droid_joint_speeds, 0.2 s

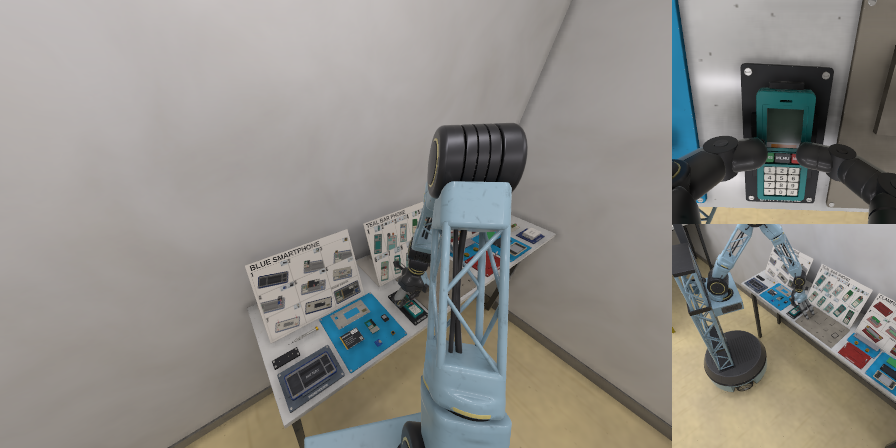R joints 14 30 -9 122 9 27 38, 561 -199 848, 0 0 -100, 37 -93 0, 23, tips 0 -26 158, 30 124 158, 0 21 160, -30 122 160. Torso joints 465. Base. Camera 27 189 1635, 82 -13 -56, -16 -99 0

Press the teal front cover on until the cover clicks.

[0.01, 0.04, 0.01, 0.00, 0.01, -0.04, -0.01, 0.85, 0.000, 0.010, -0.001, 0.000, 0.000, 0.000, 0.000, 0.006, -0.001, 0.000, 0.007, -0.003, 0.000, 0.000, 0.000, 0.00]
